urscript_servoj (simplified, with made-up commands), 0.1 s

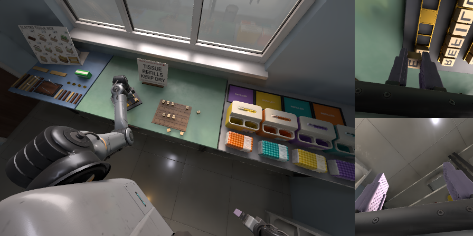R joints 8 71 -40 118 -71 -31 121, 280 -369 887, 0 0 -100, 0 100 0, 94. L joints 10 12 58 81 -9 -97 -65, 312 646 869, 1 0 -100, 27 96 0, 23. Torso joints 543. Base. Head 45 66. Camera 202 42 1653, 29 29 -91, 71 -71 0
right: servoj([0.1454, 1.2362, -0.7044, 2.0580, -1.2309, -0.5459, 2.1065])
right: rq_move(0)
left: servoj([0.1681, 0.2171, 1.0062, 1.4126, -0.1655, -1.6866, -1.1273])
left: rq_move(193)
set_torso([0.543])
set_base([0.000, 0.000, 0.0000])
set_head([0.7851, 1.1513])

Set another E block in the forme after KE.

right: servoj([0.1460, 1.2362, -0.7044, 2.0577, -1.2320, -0.5463, 2.1068])
left: servoj([0.1599, 0.2442, 1.0343, 1.3804, -0.1571, -1.6699, -1.1219])
left: rq_move(255)
set_base([0.000, 0.000, -0.0001])
set_head([0.7838, 1.1516])
